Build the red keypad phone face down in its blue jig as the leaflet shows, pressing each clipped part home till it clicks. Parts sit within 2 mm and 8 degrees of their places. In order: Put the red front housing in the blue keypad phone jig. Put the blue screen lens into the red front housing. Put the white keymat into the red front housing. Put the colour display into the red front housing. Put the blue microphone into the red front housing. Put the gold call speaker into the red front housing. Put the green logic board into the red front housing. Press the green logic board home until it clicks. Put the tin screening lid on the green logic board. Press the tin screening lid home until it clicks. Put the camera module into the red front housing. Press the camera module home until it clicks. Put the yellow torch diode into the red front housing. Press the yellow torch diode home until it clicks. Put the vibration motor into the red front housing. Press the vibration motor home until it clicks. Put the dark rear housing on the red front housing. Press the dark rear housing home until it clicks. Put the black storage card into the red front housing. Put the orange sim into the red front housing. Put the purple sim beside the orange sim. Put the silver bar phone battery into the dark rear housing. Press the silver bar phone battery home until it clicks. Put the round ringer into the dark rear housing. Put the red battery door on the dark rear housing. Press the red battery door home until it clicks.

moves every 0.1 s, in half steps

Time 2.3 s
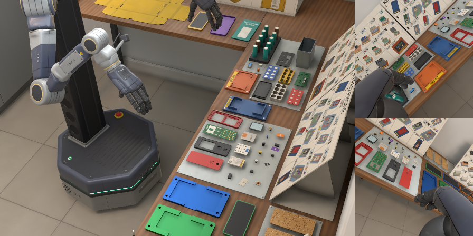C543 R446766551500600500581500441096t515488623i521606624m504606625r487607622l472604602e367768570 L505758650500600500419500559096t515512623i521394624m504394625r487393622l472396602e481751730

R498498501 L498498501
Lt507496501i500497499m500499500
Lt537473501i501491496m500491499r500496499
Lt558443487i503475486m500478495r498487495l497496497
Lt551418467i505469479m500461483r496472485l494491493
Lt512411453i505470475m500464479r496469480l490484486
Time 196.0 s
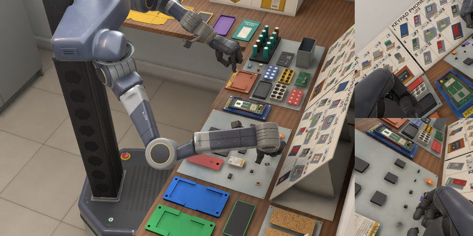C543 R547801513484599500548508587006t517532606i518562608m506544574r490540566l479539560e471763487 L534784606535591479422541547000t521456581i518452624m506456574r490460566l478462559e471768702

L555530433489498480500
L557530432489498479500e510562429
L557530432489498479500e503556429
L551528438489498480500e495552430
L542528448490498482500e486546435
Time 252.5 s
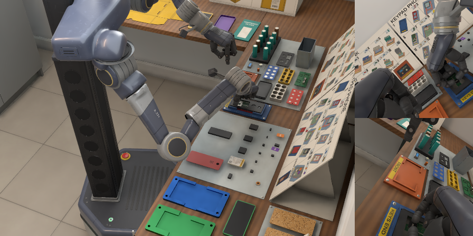C543 R535803585488599507550499587000t517535606i519556608m506544567r490541560l479540554e477777508 L527778615526595484419531549000t521456581i518452625m506456574r490460566l478462559e475742714

hold
hold
R499500498
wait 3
R498506501499496496500
R498510501496494495500
R497508499497494497500
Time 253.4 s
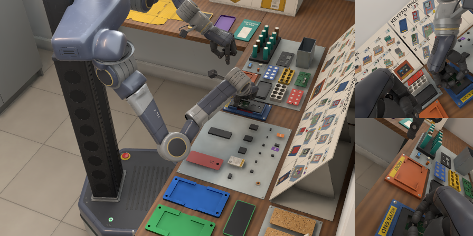C543 R536804585490599506547499588000t517535606i519556608m506544567r490541560l479540554e477778508 L527778615526595484419531549000t521456581i518452625m506456574r490460566l478462559e475742714

hold
R497500499500500500500
R498498501
hold
hold
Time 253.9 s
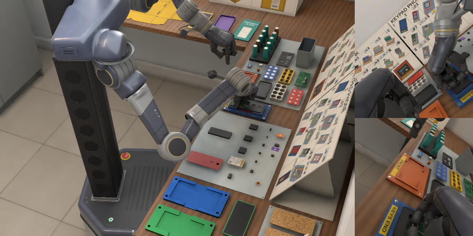C543 R536805585490599505547500589000t517535606i519556608m506544567r490541560l479540554e477778508 L527778615526595484419531549000t521456581i518452625m506456574r490460566l478462559e475742714

R498498501
R497498503
R498498501
R499500496
hold
hold
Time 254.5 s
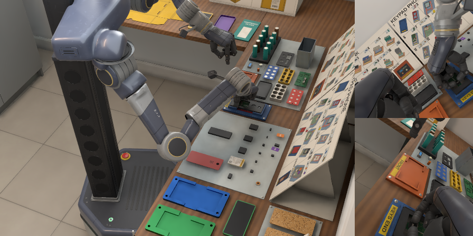C543 R536805585490599505547500589000t517535606i519556608m506544567r490541560l479540554e477778508 L527778615526595484419531549000t521456581i518452625m506456574r490460566l478462559e475742714

hold
Rt500502499i500498499
Rt501500500i500499500
Rt500498500i500502500
Rt500497500i500503500
Rt499496500i499505500
Rt500498500i499504500m500500504r500500502l500500502
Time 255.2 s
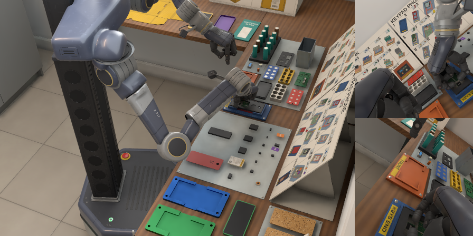C543 R536805585490599505547500589005t517532606i518559608m506544567r490541560l479540554e477778508 L527778615526595484419531549000t521456581i518452625m506456574r490460566l478462559e475742714

Rm500500505r500498503l500499504
Rm500500506r500498503
Ri500501500m500500502r500499503
Rm500500502l501500502
Rm500500502
Rr500501502
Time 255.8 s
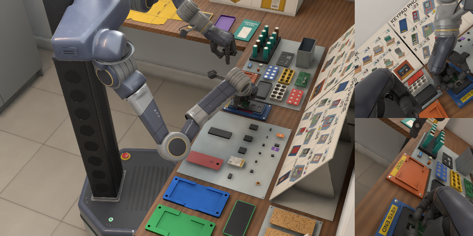C543 R536805585490599505547500589007t518531606i518563608m506543574r490539564l479539559e477778508 L527778615526595484419531549000t521456581i518452625m506456574r490460566l478462559e475742714

Rl500500501
R497494499
R497482499
R504474494
R513474487
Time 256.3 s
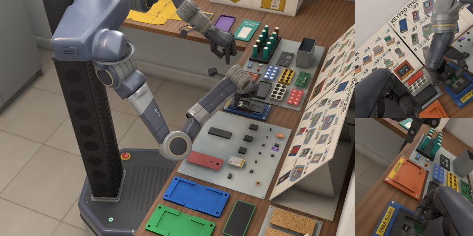C543 R536801584490599505547500589007t518531606i518563608m506543574r490540566l479539560e478776508 L527778615526595484419531549000t521456581i518452625m506456574r490460566l478462559e475742714

R517476482
R521478480e517478488
R516484484
hold
R499496498
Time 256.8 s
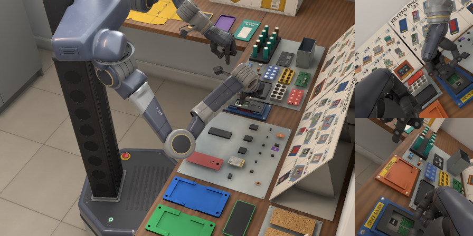C543 R540797581490599505546500589007t518531606i518563608m506543574r490540566l479539560e481773506 L527778615526595484419531549000t521456581i518452625m506456574r490460566l478462559e476742714

hold
hold
R508502487500498500500i500501500
R519502470500496500500
R535504452500494500500
R545506438501492502500
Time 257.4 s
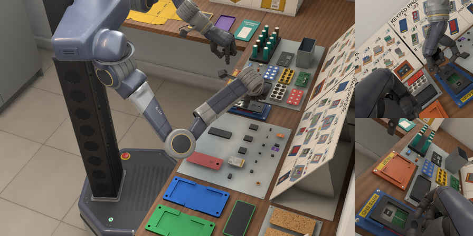C543 R545798575490599505544500590007t518531606i518564608m506543574r490540566l479539560e482771505 L527778615526595484419531549000t521456581i518452625m506456574r490460566l478462559e476742714

R552506428501490502500
R555506424503488501500
R557506424502488499500
R557506424500488500500 L499500496
R553506427500490500500 L501506485499500496500
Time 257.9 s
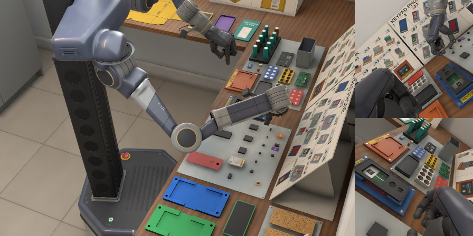C543 R560800555488599505534499594007t518531606i518564608m506543574r490540566l479539560e488763504 L527778615526595484419531549000t521456581i518452625m506456574r490460566l478462559e476742713

R548506435500492500500 L506516468495500491500
R535504448500494500500 L511528450490498484500e518580460
R524502464500494500500 L514536434489498479500
R511500482 L516540423485498475500
L517542418485498475500
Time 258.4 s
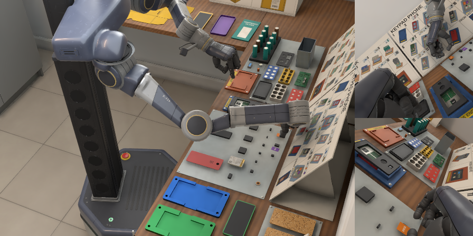C543 R569801543487599505528499596007t518531606i518564608m506543574r490540566l479539560e496755507 L531786600540588476424547545000t521456581i518452625m506456574r490460566l478462559e479764701

R497498499 L513540426486498477500e479588433
L510536437489498479500e474568443
L507532458490500484500e477544457
L504532473
L504532486499500496500
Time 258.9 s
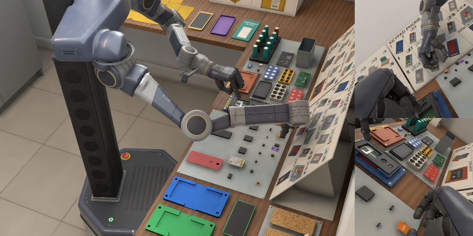C543 R569801542487599505529499596007t518531606i518564608m506543574r490540566l479539560e496755507 L535796585553579469432561539000t521456581i518452625m506456574r490460566l478462559e473781688

L502530493
L500518500
hold
hold
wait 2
L498500501
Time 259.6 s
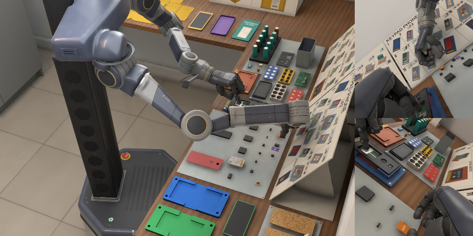C543 R569801542487599505529499596007t518531606i518564608m506543574r490540566l479539560e496755507 L535800584554578469432562539000t521456581i518452625m506456574r490460566l478462559e472782687

L498502501
L498504501
L496504501
L496504501497500499500
L498506501
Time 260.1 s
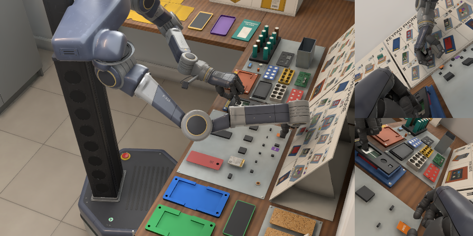C543 R569801542487599505529499596007t518531606i518564608m506543574r490540566l479539560e496755507 L535801584554578469432563539000t521456581i518452625m506456574r490460566l478462559e471783687

L498506501
L496504501
hold
L499500503
L499500504
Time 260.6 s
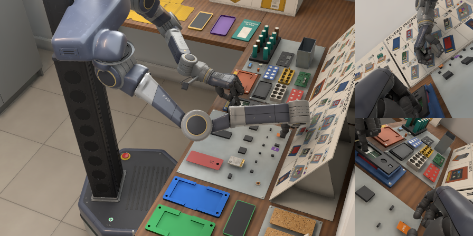C543 R569801542487599505529499596007t518531606i518564608m506543574r490540566l479539560e496755507 L535803584554578468432563539000t521456581i518452625m506456574r490460566l478462559e470783687

L501500504
L501500504
L499500504
hold
hold
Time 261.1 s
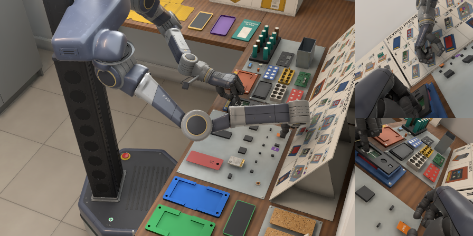C543 R569801542487599505529499596007t518531606i518564608m506543574r490540566l479539560e496755507 L535803585554578468432563539000t521456581i518452625m506456574r490460566l478462559e470782688

hold
L503486501
L503474503
L497466510501500502500
L491462522504500505500
